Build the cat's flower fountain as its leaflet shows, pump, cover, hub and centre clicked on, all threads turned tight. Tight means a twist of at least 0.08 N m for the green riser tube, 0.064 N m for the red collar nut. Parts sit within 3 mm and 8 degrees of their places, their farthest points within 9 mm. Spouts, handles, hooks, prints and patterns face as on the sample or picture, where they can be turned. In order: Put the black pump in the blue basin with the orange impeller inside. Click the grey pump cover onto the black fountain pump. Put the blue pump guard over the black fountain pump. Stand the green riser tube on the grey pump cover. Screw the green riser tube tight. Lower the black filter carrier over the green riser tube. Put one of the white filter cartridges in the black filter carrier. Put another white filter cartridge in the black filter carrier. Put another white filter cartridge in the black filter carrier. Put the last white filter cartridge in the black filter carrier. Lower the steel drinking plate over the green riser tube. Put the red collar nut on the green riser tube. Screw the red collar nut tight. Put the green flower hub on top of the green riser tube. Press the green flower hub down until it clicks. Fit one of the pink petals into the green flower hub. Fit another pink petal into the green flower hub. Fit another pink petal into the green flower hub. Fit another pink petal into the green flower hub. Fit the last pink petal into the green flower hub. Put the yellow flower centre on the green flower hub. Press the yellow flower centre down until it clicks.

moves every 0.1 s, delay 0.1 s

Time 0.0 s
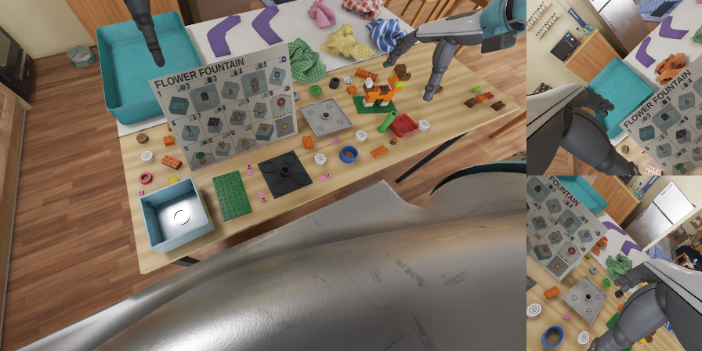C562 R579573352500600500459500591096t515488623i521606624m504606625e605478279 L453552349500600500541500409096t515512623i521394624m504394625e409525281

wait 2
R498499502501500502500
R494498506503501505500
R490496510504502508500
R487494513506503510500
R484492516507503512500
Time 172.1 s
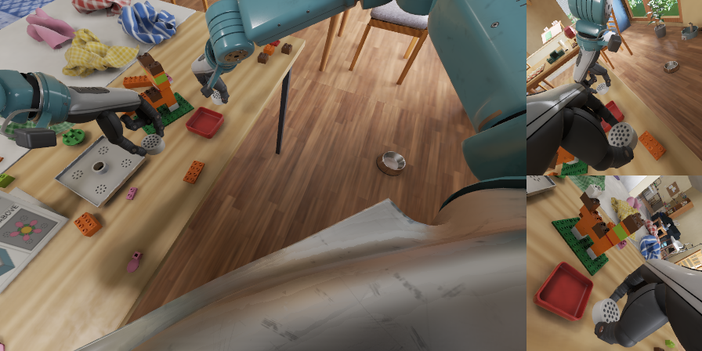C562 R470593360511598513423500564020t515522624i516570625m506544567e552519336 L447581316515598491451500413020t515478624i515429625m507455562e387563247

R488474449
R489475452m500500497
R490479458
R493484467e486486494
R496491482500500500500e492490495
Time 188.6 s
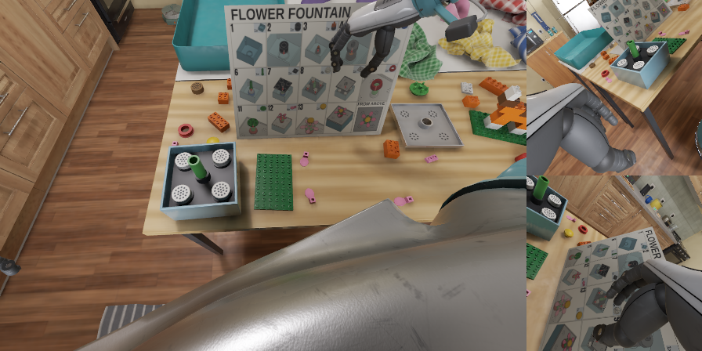C562 R554568356502600508409498541038t515520624i524573625m507573625e625535295 L407581252518598493471498404028t515483624i515423626m507457574e393507167

R555491510498495499500e505515487
R555492509498495499500
R555495507498495499500
R554498505498495499500
R554504504498495499500
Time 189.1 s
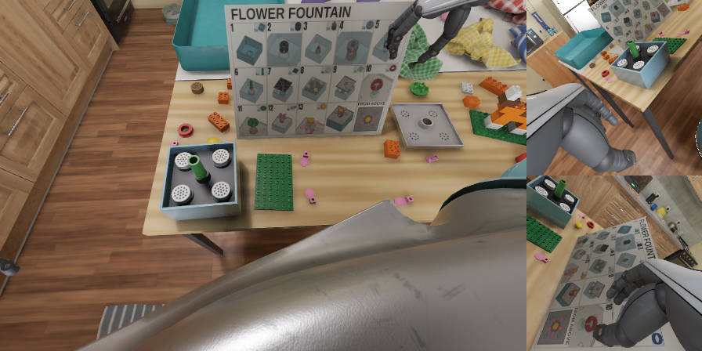C562 R583565360500600505406499533042t515518625i524575625m507575625e627541290 L407581252518598493471498404028t515483624i515423626m507457574e394507166

R554510503498495499500
R554514501498495499500e499505500
R552517499498496499500e499504502
R541523499498497499500e500500500
R529531499e501499499
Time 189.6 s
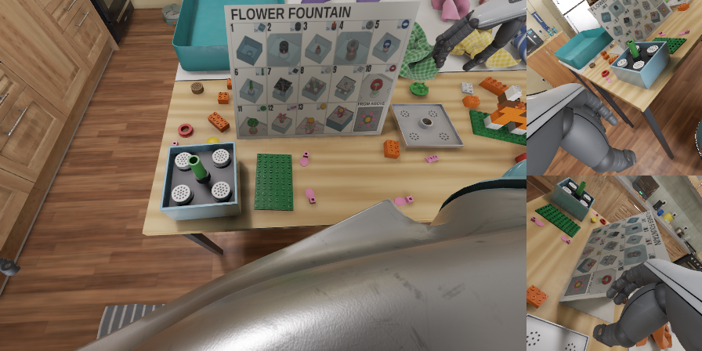C562 R609573360499600502403498525042t515518625i524575625m507575625e628542289 L407581252518598493471498404028t515483624i515423626m507457574e394507166

R520541500499498498500e500502499
R517550500499498499500e499504501
R516553499e499502501
R515552499500499499500e499494506
R512545499500499499500e498487510
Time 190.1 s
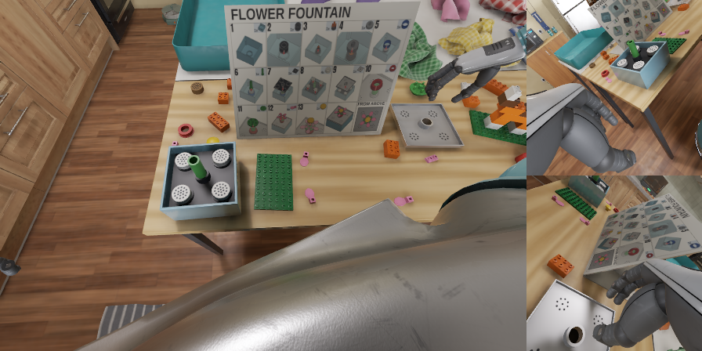C562 R618598359500600500403500522042t515518625i524575625m507575625e627542290 L407581252518598493471498404028t515483624i515423626m507457574e393507166

R509535499e496489513
R505519500
hold
R500501500
R500500500
R500501500
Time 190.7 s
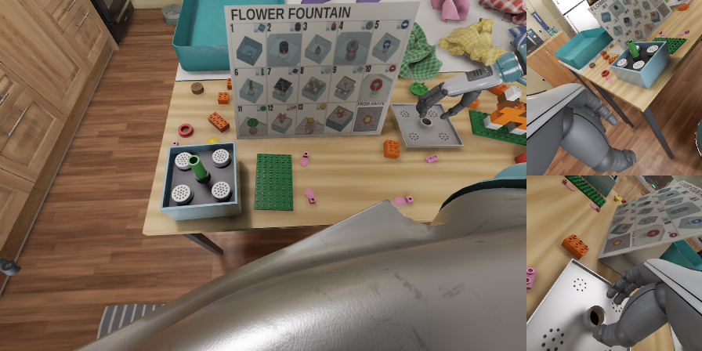C562 R621607359500600500402500522042t515518625i524575625m507575625e626539293 L407581252518598493471498404028t515483624i515423626m507457574e393507167

R500507499
R500514499
R500517500
R500516501
R500511500
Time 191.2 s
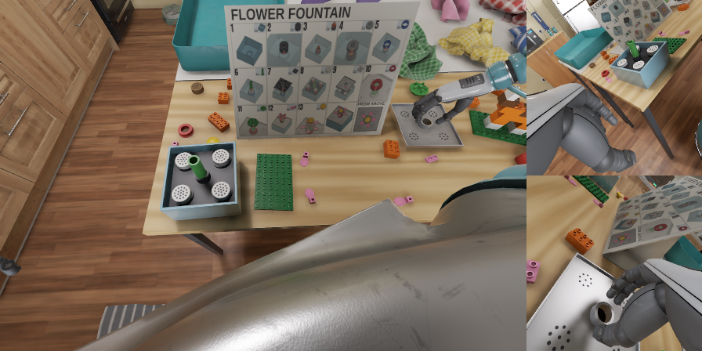C562 R621614359500600500402500522042t515518625i524575625m507575625e625538297 L407581252518598493471498404028t515483624i515423626m507457574e393507167

hold
hold
hold
Rt500506500i500495500m500495500
R499501500500499500500
Ri500495500m500495500
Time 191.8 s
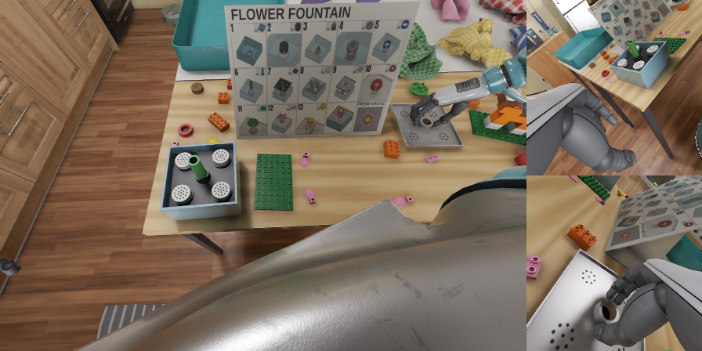C562 R621615359500600500402500521035t515522625i524571625m507572625e624538297 L407581252518598493471498404028t515483624i515423626m507457574e393507167

Rt500505500i500495500m500495500
Rt500500499i500495500m500495500
Rt500499500i500495500m500495500
Rt500505499i500498499m500499499
Rt501515497i499497499m500497498
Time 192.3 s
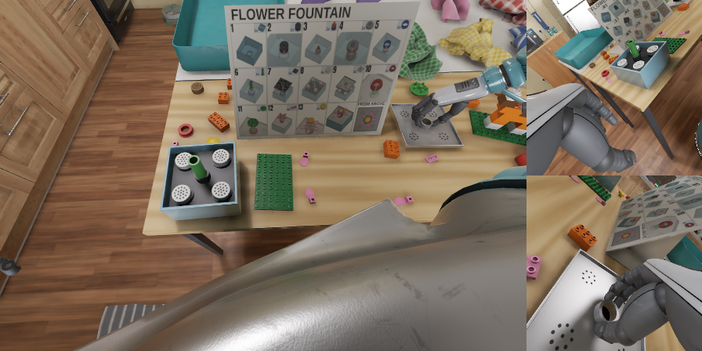C562 R621615359500600500402500521029t515522625i524566625m507566625e624537298 L407581252518598493471498404028t515483624i515423626m507457574e393507167

Rt502523494i499494498m499494497
R500498500t502523494i499491498m499491497
R500486500t502520494i499490497
R499472500i499489497m500490497
R498457500e509502483
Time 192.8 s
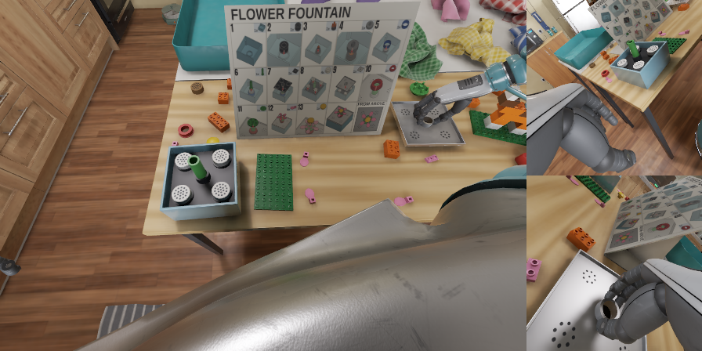C562 R621610359500600500402500521025t515527624i524568625m506567625e626539294 L407581252518598493471498404028t515483624i515423626m507457574e393507166

R498447500i498489497
R497443499
R496442499
R496442499
R496443498
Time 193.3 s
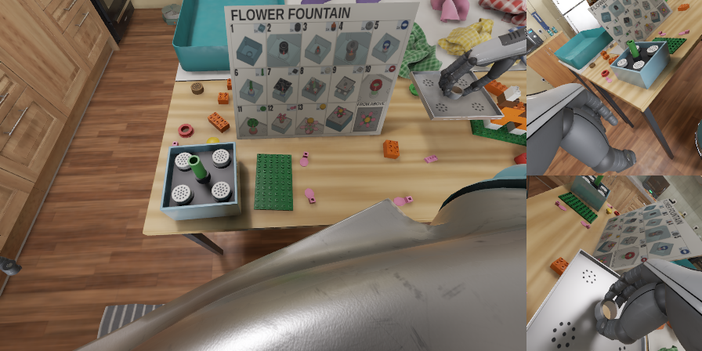C562 R619581359500600500402500521026t515527624i524567625m506567625e628538289 L407581252518598493471498404028t515483624i515423626m507457574e393507167

R495444499
R493447498
R486458496
R476470493
R465483489
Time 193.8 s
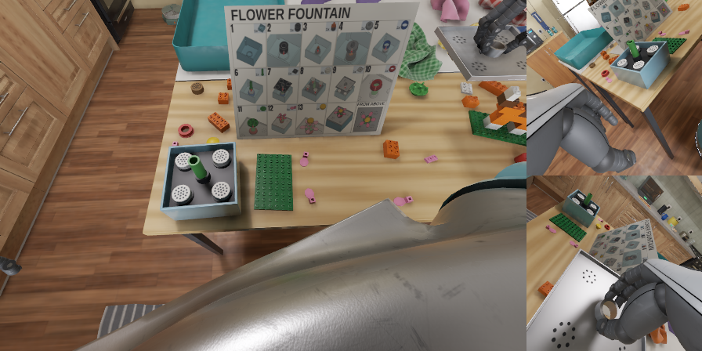C562 R613557357501600500402501521026t515527624i524567625m506567625e627535291 L407581252518598493471498404028t515483624i515423626m507457574e393507167

R456492486500499501500
R450500483e503511489
R447505483499499501500e502511491
R445507483
R445507482500499501500
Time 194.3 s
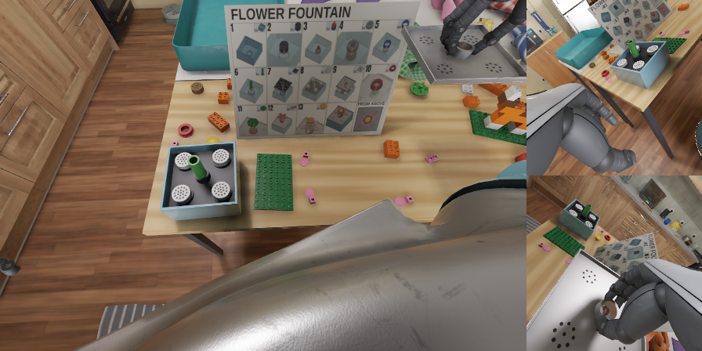C562 R587556348501600500402501520026t515527624i524568625m506567625e629539286 L407581252518598493471498404028t515483624i515423626m507457574e393507166

R445508482500498501500
R445507483
R445507483
R445507482500499501500
R445507482
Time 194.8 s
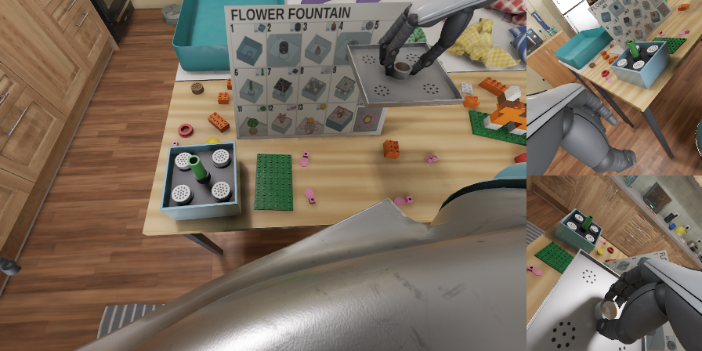C562 R559560339501600500402501518026t515527624i524568625m506567625e628536289 L407581252518598493471498404028t515483624i515423626m507457574e393507167

R445507483500499501500
R444507483
R444507483499499501500
R445507482
R445507482500498501500e472479537 Le500501500
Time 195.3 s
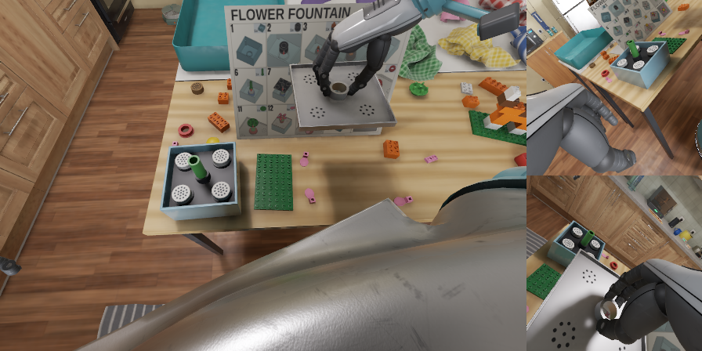C562 R530563330501600500401501517026t515527624i524568625m506567625e620529304 L407581252518598493471498404028t515483624i515423626m507457574e393507167

R445507482e466476538
R445506483e460475538
R444507483500499501500e453478538
R444507483e447479535
R445507482500499501500e442480530
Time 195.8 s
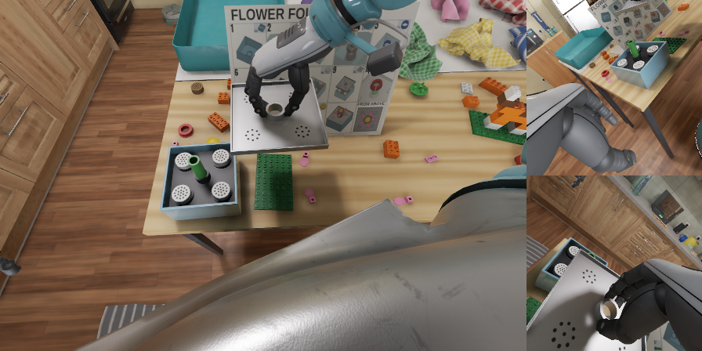C562 R501567321501600500401501515026t515527624i524568625m506567625e597516324 L407581252518598493471498404028t515483624i515423626m507457574e393507167

R445507483
R444506483500499501500
R445507483
R450510485500499501500
R458514487e450501506
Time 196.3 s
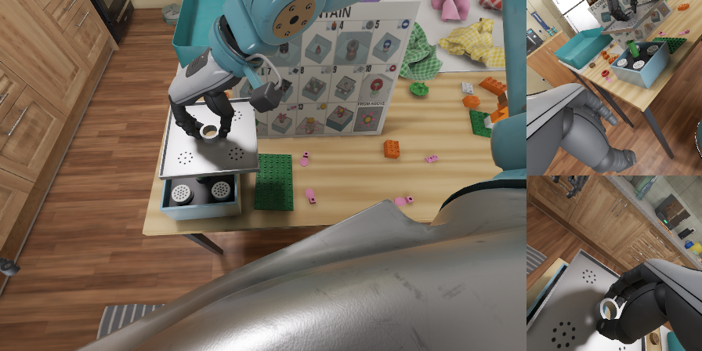C562 R474571312501600500401501513026t515527624i524568625m506567625e566511334 L407581252518598493471498404028t515483624i515423626m507457574e394507166

R473522492e467508504
R487526497e482514504
R496519500e493512503
R499507500e498504501
hold
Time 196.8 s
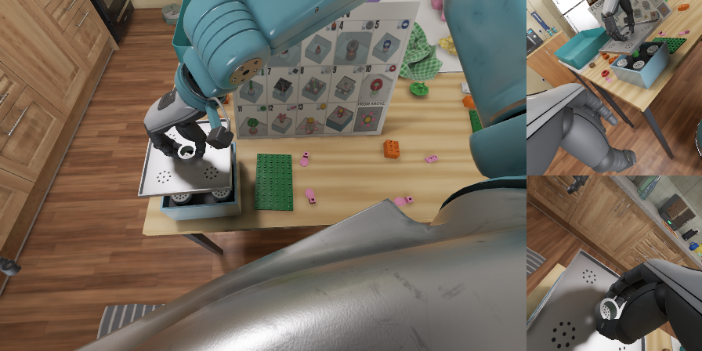C562 R466580309500600500401500513026t515527624i524568625m506567625e556515336 L407581252518598493471498404028t515483624i515423626m507457574e393507166

hold
hold
R499501501499500497500
R498502500499500494500t501519495
R497502500499500493500
